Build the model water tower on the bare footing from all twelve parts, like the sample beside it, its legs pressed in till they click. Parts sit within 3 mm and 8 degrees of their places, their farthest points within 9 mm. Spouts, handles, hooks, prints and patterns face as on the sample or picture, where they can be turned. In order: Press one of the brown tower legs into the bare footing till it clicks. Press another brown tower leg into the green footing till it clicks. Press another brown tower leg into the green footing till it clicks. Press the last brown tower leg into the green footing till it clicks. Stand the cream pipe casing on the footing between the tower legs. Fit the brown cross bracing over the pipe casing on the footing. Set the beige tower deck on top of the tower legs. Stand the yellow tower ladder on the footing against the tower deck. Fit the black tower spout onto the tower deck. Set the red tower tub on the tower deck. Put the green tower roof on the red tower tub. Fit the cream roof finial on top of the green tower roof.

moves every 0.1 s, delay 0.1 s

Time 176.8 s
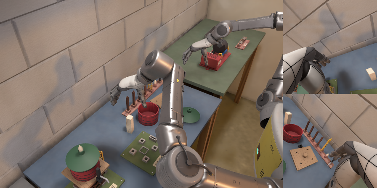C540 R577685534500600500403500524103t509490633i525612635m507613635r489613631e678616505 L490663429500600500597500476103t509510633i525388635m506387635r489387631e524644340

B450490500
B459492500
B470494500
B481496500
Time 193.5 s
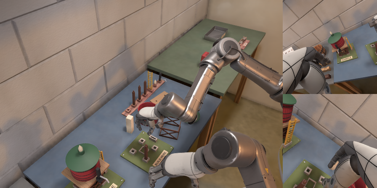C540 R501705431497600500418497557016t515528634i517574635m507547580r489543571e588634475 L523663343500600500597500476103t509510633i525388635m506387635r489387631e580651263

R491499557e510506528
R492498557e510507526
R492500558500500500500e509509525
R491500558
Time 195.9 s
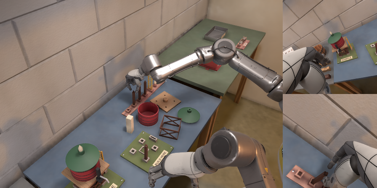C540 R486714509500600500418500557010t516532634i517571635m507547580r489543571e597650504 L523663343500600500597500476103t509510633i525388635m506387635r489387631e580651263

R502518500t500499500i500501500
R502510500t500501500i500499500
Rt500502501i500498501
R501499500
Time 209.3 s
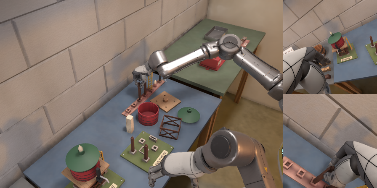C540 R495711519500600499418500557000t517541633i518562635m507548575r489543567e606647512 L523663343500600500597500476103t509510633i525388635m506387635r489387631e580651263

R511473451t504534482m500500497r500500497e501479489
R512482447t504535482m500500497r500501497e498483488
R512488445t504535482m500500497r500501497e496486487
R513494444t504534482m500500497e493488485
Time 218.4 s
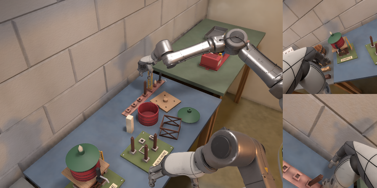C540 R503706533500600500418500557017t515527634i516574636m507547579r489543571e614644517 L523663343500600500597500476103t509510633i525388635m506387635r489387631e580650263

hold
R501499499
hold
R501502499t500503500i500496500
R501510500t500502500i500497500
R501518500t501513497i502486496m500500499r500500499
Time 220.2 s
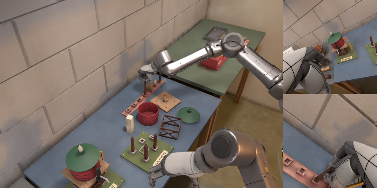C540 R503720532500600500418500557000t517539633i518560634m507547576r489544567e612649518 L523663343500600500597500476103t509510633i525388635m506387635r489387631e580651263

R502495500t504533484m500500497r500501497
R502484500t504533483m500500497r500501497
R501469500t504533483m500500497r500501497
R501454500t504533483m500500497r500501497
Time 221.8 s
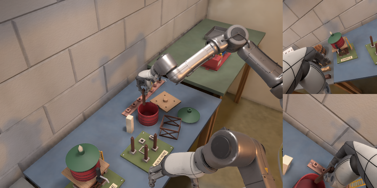C540 R500698484500600500418500557000t517539633i518560634m507549567r489546560e605632502 L523663343500600500597500476103t509510633i525388635m506387635r489387631e580650263

R499509445500499500500t504533484e479501473
R499515446t504533484e477505472
R498519448t504533484e477507471
R498521450t504533484e477509471
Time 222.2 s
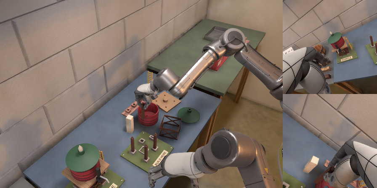C540 R499702461500600501418500557000t517539633i518560634m507549567r489546560e597632491 L523663343500600500597500476103t509510633i525388635m506387635r489387631e580651263

R499522457t504533484e479511474
R500521472t504533484e484512482
R501517486t504533484e490510490
R501509496t504533484
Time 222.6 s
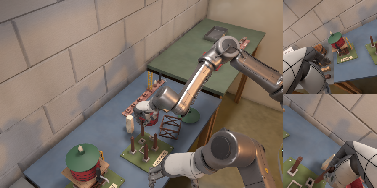C540 R498711443500600501418500557000t517539633i518560634m507549567r489546560e589635481 L523663343500600500597500476103t509510633i525388635m506387635r489387631e580651263

Rt504533484
Rt504533484
Rt503533484
Rt503533484
Rt503533484
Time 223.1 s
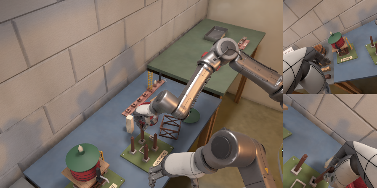C540 R498714441500600500417500557000t517539633i518560634m507549567r489546560e588636480 L523663343500600500597500476103t509510633i525388635m506387635r489387631e580651263

R502499502t503533484
Rt503533484
R501499502t503533484
Rt503533484
Rt503533484
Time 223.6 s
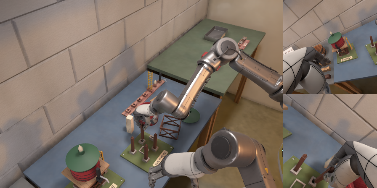C540 R498714442500600500417500557000t517539633i518560634m507549567r489546560e589636480 L523663343500600500597500476103t509510633i525388635m506387635r489387631e580651263

Rt503533484
R502500500498499501500t503533484
R502502501496498502500t503533484
R502504501497498502500t503533484
R501505501t503533484
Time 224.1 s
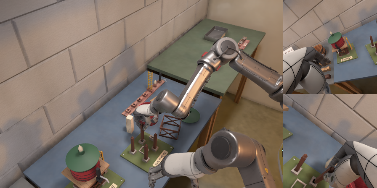C540 R498715442499600498417500555000t517539633i518560634m507549567r489546560e589637482 L523663343500600500597500476103t509510633i525388635m506387635r489387631e580651263

R501505500499500501500t503533484
R501505500t503533484
R501505501t503533484
R501505501t503533484
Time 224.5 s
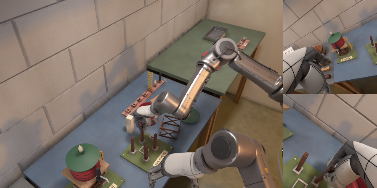C540 R498717442497600496416500555000t517539633i518560634m507549567r489546560e589638484 L523663343500600500597500476103t509510633i525388635m506387635r489387631e580651263

R502505501t503533484
R502505500t503533484
R501505500t503533484
R501505500t503533484
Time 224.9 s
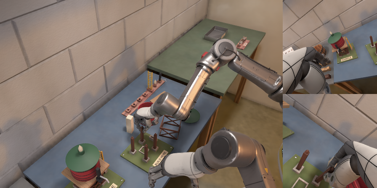C540 R498720442498600496416500555000t517539633i518560634m507549567r489546560e588640484 L523663343500600500597500476103t509510633i525388635m506387635r489387631e580651263

R502506501t503533484
R502508500t503533484
R501510500t503533484
Rt503533484
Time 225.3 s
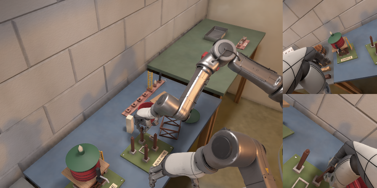C540 R498720442497600496416499555000t517540633i518560634m507549567r489546560e588641484 L523663343500600500597500476103t509510633i525388635m506387635r489387631e580651263

Rt504533484
Rt504533484
Rt504533484
Rt503526489i505474487
R502505501t501511496i502490496
R501501501t500499500i500501500
R501500500
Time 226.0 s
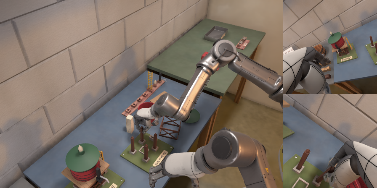C540 R498720442497600496416500555000t517539633i518561634m507549567r489546560e588641484 L523663343500600500597500476103t509510633i525388635m506387635r489387631e580651263

Rt500499500
Ri499500500
Rt500498500i500502500
Rt499493500i499507500m500500502r500499503
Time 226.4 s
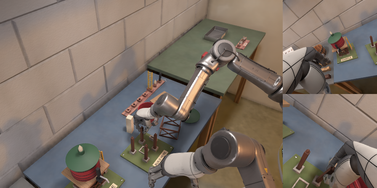C540 R498720442497600496416500555002t516537633i517563634m507549567r489546560e588641484 L523663343500600500597500476103t509510633i525388635m506387635r489387631e580651263

Rt498490501i499512501m500497505r500499506
Rt499493501m500500506r500497507
R501498501i499504501m500498506r500499506
R501491501m500500507r500499505e500495496
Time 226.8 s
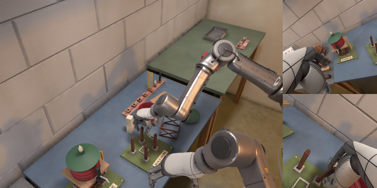C540 R498721442498600496416500555015t515529634i516573635m507547572r489544566e588641484 L523663343500600500597500476103t509510633i525388635m506387635r489387631e580651263

R501481501t500499500i500499500m500500506
R499468504t499495500i500504500
R496461509501499500500t498492500i500507500
R487470520501495499500t499492500i500508500m500500501
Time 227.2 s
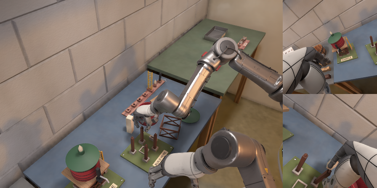C540 R498714442498600496416500555018t515527634i516575635m507547579r489543571e590637484 L523663343500600500597500476103t509510633i525388635m506387635r489387631e580650263

R478487532502492499500i500505500e499506505
R473503539502491499500e495516506
R474510538502492499500e493521505
R480512530501493500500e492520504
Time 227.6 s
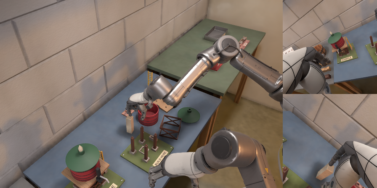C540 R490707453500600498412500547029t513519634i516582636m507547580r489543571e591637486 L523663343500600500597500476103t509510633i525388635m506387635r489387631e580651263

R486510521501495501500
R493506512501497501500
hold
hold
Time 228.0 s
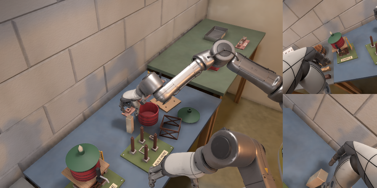C540 R483711463500600500408500540029t513519634i516583636m507547580r489543571e589643487 L523663343500600500597500476103t509510633i525388635m506387635r489387631e580651263

hold
R501510501t500501500i500498500
R501520501t501505500i500495500
R501525500t500504500
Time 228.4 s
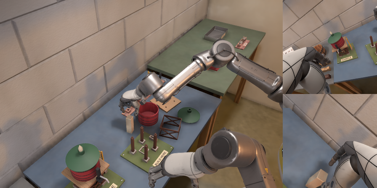C540 R483712463500600500408500540029t513519634i516582636m507547580r489543571e589644488 L523663343500600500597500476103t509510633i525388635m506387635r489387631e580651263

R501521500t500501500i500499500
R502514501t500502500i500497500
Rt501503500i500494500
hold
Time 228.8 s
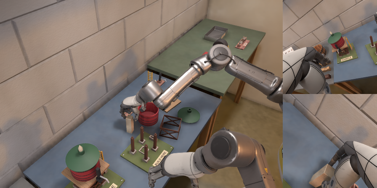C540 R483721463500600500408500540024t514522634i516579636m507547580r489543571e587649489 L523663343500600500597500476103t509510633i525388635m506387635r489387631e580651263

R501499500t501504500i500494500
Ri500494500
Rt500503501i500494500
Rt500503501i500494500
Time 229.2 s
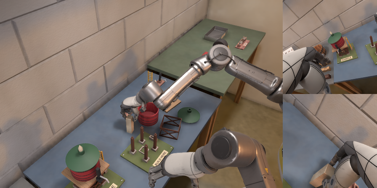C540 R483722463500600500408500540016t515527634i516571636m507547580r489543571e587649489 L523663343500600500597500476103t509510633i525388635m506387635r489387631e580651263

Rt500502500i500496499
Rt500507498i501492498m500500499r500500499
Rt501512496i502488496m500500496r500500497
R502498501t501514496i502488496
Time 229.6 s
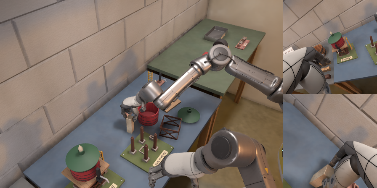C540 R483721463500600500408500540014t515527635i516568636m507547580r489543571e587649489 L523663343500600500597500476103t509510633i525388635m506387635r489387631e580651263

R502488500500501500500t501515497i502486496m500500496r500500497
R503475497t501515497m500500497r500500497e501488494
R507462490500502500500t501515497m500500497r500500497e504479491
R511454483500503500500t501514497m500500497r500500497e505475489
